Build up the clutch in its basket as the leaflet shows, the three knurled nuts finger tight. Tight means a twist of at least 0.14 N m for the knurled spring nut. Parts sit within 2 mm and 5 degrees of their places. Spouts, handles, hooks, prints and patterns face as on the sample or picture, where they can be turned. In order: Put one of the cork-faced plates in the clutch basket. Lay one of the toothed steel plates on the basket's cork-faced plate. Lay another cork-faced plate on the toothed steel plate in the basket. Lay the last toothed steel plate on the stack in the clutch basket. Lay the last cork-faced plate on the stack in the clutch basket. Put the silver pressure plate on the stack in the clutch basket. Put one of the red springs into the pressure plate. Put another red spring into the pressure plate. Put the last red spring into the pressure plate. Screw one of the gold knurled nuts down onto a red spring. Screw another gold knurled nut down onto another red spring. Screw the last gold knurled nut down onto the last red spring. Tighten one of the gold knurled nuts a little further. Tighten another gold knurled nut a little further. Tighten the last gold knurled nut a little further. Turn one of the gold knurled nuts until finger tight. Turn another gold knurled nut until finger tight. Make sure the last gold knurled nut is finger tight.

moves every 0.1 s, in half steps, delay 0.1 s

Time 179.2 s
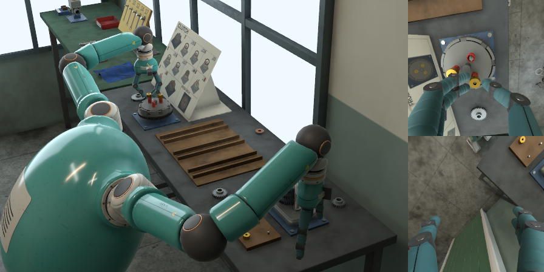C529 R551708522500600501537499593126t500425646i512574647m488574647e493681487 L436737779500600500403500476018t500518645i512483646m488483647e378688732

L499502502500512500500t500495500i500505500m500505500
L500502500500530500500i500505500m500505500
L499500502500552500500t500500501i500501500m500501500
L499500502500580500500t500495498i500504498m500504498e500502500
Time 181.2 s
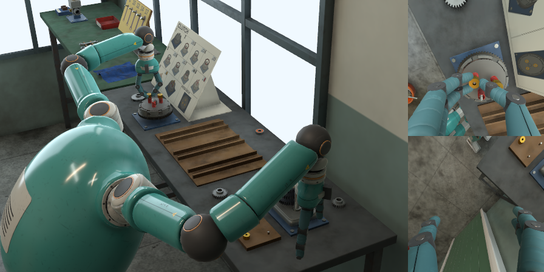C529 R551708522500600501537499593126t500425646i512574647m488574647e494682487 L437738780500600500600500497008t500513645i512487646m488488646e379690733

L497498498500610500500
L497498498500610500500e495502497
L497500498501610498500
L497500498501610498500e497508501
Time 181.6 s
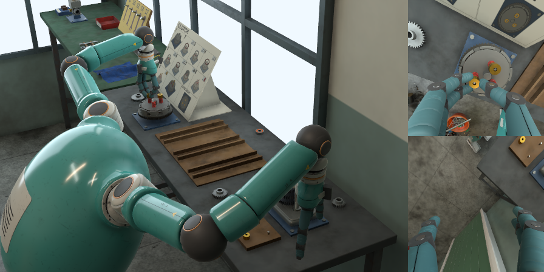C529 R552709522500600501537499593126t500425646i512574647m488574647e493681487 L437738779500600500565500424008t500513645i512487646m488488646e379691733

L496500500500612500500
L497498501500610500500
L497498501502608501500e498502499
L497500501500600500500
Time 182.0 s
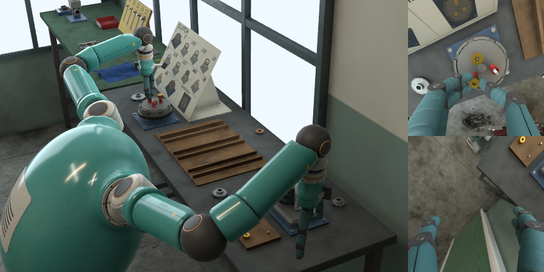C529 R551708522500600501537499593126t500425646i512574647m488574647e493681487 L436738779500600500488500401008t500513645i512487646m488488646e378692733

L497500501500584500500
L497498501500548500500e501506503
L500498500500516500500
L500500500
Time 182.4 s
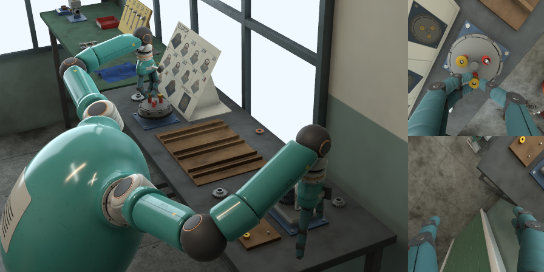C529 R552708522500600501537499593126t500425646i512574647m488574647e493681487 L436738779500600500442500419008t500513645i512487646m488488646e378693733

hold
Lt500490495i500508497m500507497
L499498502500498500500t500497499i500503499m500503499
L501496503500492500500t500501500i500499500m500499500
L502498501500470500500t500502500i500498500m500498500
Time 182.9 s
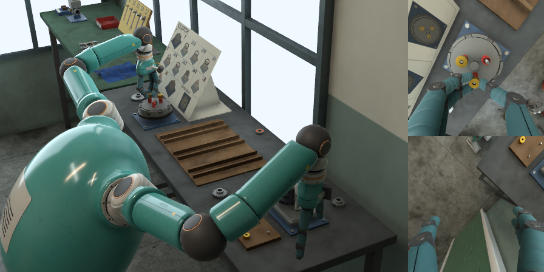C529 R551708522500600501537499593126t500425646i512574647m488574647e493681487 L436738779500600500443500418010t500514645i512486646m488487646e378693733

L502498501500444500500t500503500i500496500m500497500
L502498501500420500500t500503500i500495500m500496500
L500500500500400500500m500496500e500500500
L501500498500392500500t500502499i500499500
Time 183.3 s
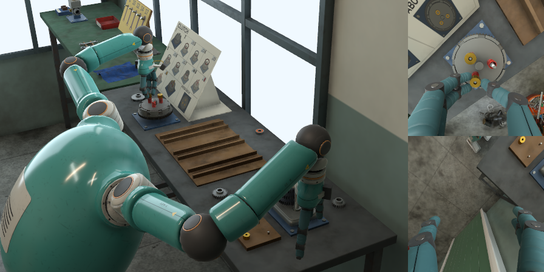C529 R551708522500600501537499593126t500425646i512574647m488574647e493681487 L436738779500600500478500403016t500517646i512483646m488485646e378692733

L502500501500390500500e502500501
L502500501500390500500t500501500i500500501m500499500
L502500501500388500500t500501500i500499500m500499500
L500502500500388500500t500501501e500500500
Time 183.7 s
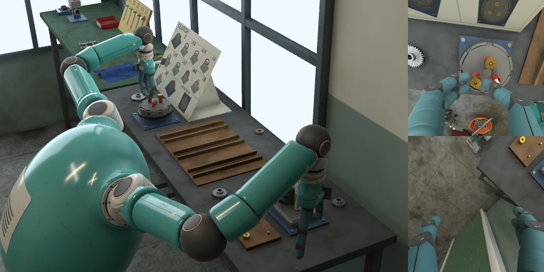C529 R551708522500600501537499593126t500425646i512574647m488574647e493681487 L436738779500600500556500417020t500519645i512482647m488482646e379692733

L500500500500390500500
L502500501498390499500
L502500501500390500500e503500502
L499500502500390500500
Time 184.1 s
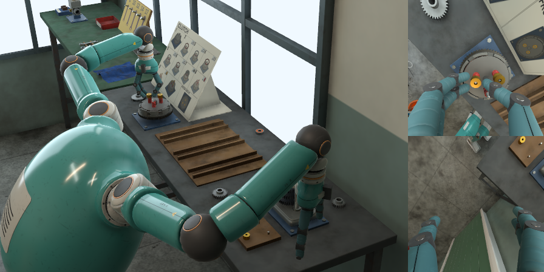C529 R551708522500600501537499593126t500425646i512574647m488574647e493681487 L436738780500600500599500487022t500520646i512481646m488481646e379690733

L499500502500388500500
L499500502500388500500e502500501
L500500500500390500500
L499500502500390500500
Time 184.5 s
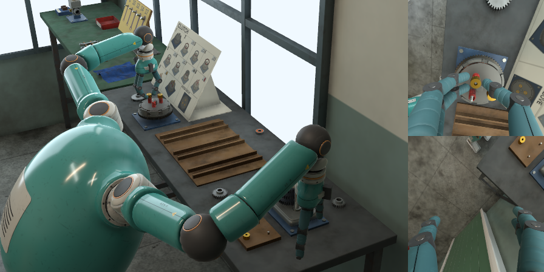C529 R551708522500600501537499593126t500425646i512574647m488574647e493681487 L436738780500600500576500565022t500520646i512481646m488481646e379691733

L499500502500390500500
L500500500500390500500e498500499
L498500499500390500500
L498500499500390500500
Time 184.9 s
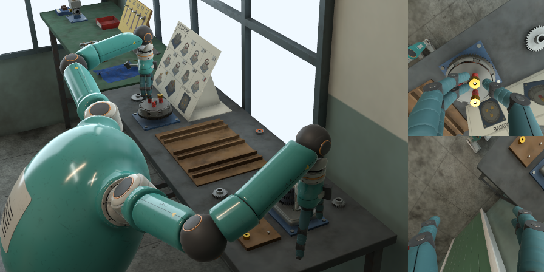C529 R551708522500600501537499593126t500425646i512574647m488574647e493681487 L436738780500600500503500600022t500520646i512481646m488481646e379690733

L498500499500390500500e498500499
L498500499500388500500
L498500499498388499500
L498500499500390500500e500500500
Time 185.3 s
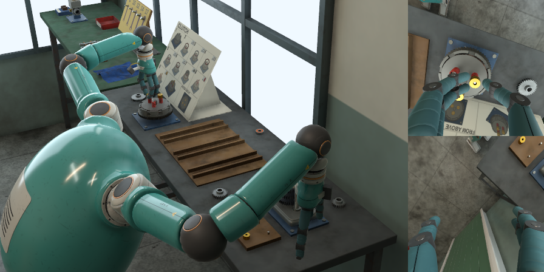C529 R551708522500600501537499593126t500425646i512574647m488574647e493681487 L436738780500600500428500570022t500520646i512481646m488481646e378689733

L500500500500392500500
L501500498500400500500
L501500498500416500500
L501500498500452500500
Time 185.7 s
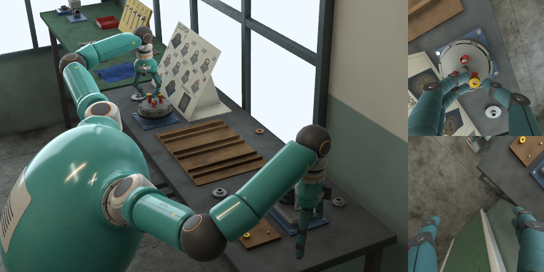C529 R551708522500600501537499593126t500425646i512574647m488574647e493681487 L436738780500600500401500489022t500520646i512481646m488481646e378688732

L500500500500484500500
hold
hold
L498500499500502500500t500495500i500504500m500504500
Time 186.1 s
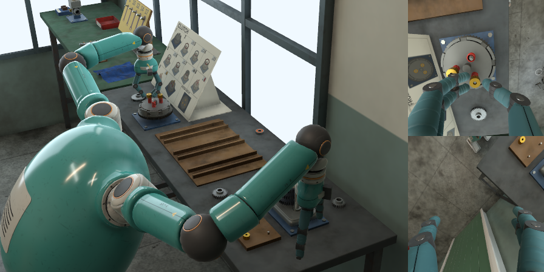C529 R551708522500600501537499593126t500425646i512574647m488574647e493681487 L436738780500600500403500475022t500520646i512481646m488481646e378688732

L498502499500504500500t500494500m500505500e497508501
L498502499500506500500t500494500i500504500
L499502502500512500500t500494500i500505500m500505500
L499500502500530500500t500497500m500501500
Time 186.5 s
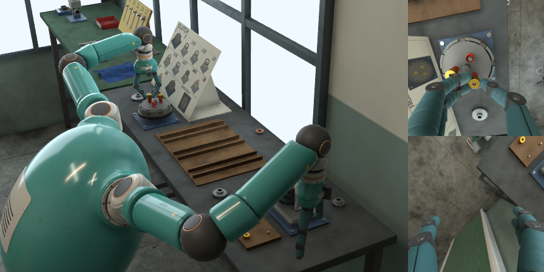C529 R551708522500600501537499593126t500425646i512574647m488574647e493681487 L435738779500600500402500479013t500514646i512485646m488485647e378689732

L499500502500552500500i500500501
L499500502500580500500t500493497i500504498m500505498e498502499
L501500503500600500500t500488494i500508496m500509496
L501500503500608500500t500484492i500512495m500513495e502508504
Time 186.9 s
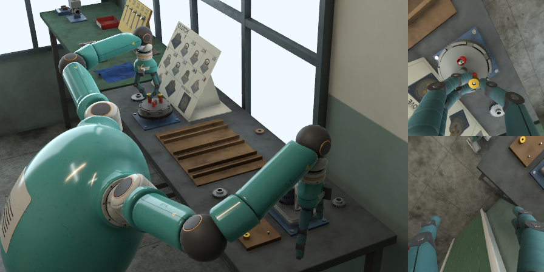C529 R551708522500600501537499593126t500425646i512574647m488574647e493681487 L435738780500600500404500526010t500513646i512486647m488485647e378688732

L502500501500610500500
L502500501500612500500
L503500499500612500500e503504502
L503500499500610500500
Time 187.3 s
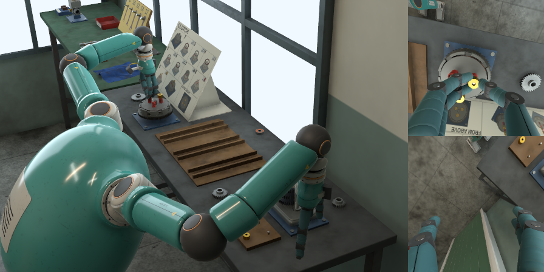C529 R551708522500600501537499593126t500425646i512574647m488574647e493681487 L436738780500600500454500589008t500512645i512487646m488486646e378689733

L503498499500610500500
L503498499500610500500e502502501
L502500497502610501500
L502500497502612501500e499506502
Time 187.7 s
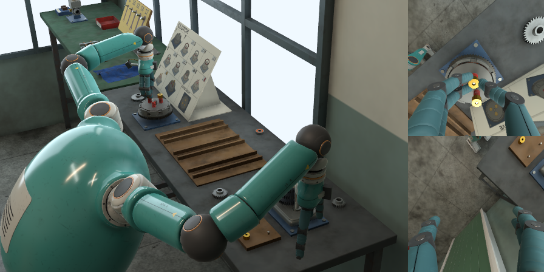C529 R551708522500600501537499593126t500425646i512574647m488574647e494682487 L436738780500600500544500590008t500512645i512487646m488487646e379690733

L500500496500612500500
L499500497500610500500
L499498497500610500500e498504499
L499498497500610500500
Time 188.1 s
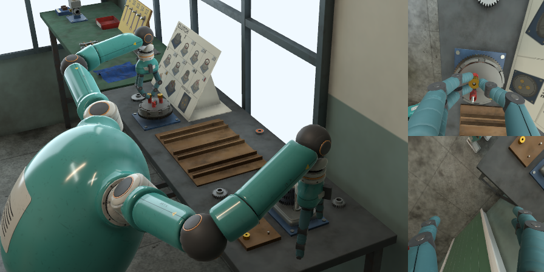C529 R552708522500600501537499593126t500425646i512574647m488574647e493681487 L437738780500600500593500537008t500512645i512487646m488487646e379690733

L498500496500610500500e497508501
L498500496502610501500
L497500498502610501500
L497500498500610500500e497504498
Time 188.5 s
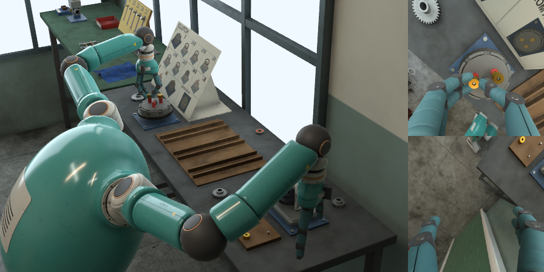C529 R552708522500600501537499593126t500425646i512574647m488574647e493681487 L437738779500600500585500447008t500512645i512487646m488487646e379691733

L497500498500610500500
L496498500500610500500e499510502
L496500500500610500500
L496500500500610500500
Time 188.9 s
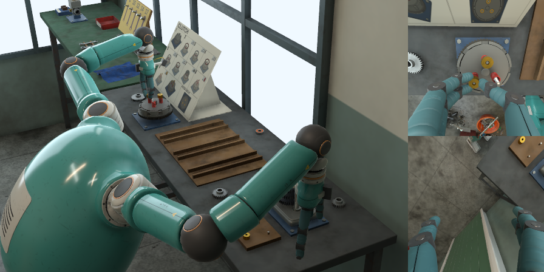C529 R551708522500600501537499593126t500425646i512574647m488574647e494682487 L436738779500600500529500404008t500512645i512487646m488487646e378692733

L495500501502610501500
L496500502500600500500e497504498
L496498502500582500500
L499500502500548500500
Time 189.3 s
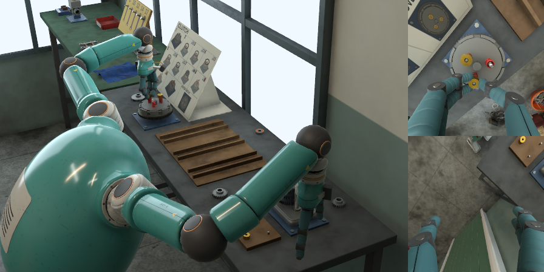C529 R551709522500600501537499593126t500425646i512574647m488574647e494681487 L436738779500600500454500411008t500512645i512487646m488487646e378692733

L499500502500518500500
hold
hold
L499498502500496500500t500489495i500508497m500508497
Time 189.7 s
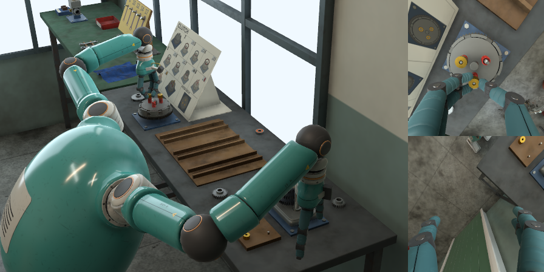C529 R551708522500600501537499593126t500425646i512574647m488574647e494682487 L436738779500600500441500419008t500512645i512487646m488487646e378692733

L501498503500490500500t500496499i500503499m500503499
L501498503500470500500t500501500i500499500m500499500
L501498503500446500500t500502500i500498500m500498500e500502500
L502498501500422500500t500502499i500496500m500497500
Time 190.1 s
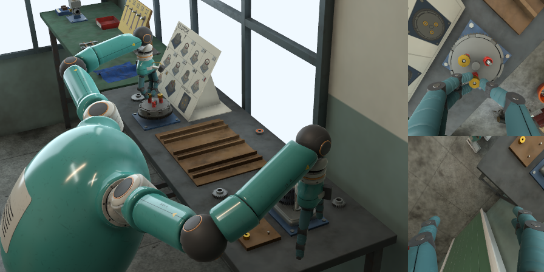C529 R551708522500600501537499593126t500425646i512574647m488574647e494681487 L436738779500600500460500408012t500515646i512486646m488486646e378692733

L502500501500404500500t500503499i500495500m500495500e502500501
L503500499500396500500t500505499i500495500m500496500
L503500499500394500500t500505500i500498500e502500501
L502500501500394500500t500503500
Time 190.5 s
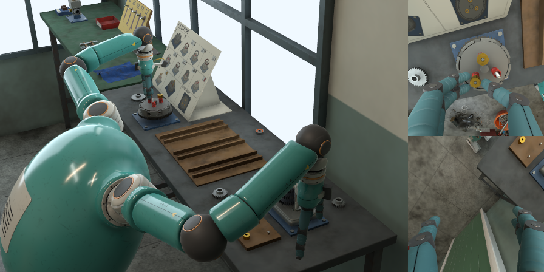C529 R551708522500600501537499593126t500425646i512574647m488574647e494681487 L436738779500600500524500403020t500519645i512481646m488482646e378692733

L502500501500394500500t500501500
L500500500500394500500e500498500
L500500500500394500500
L502500501498394499500
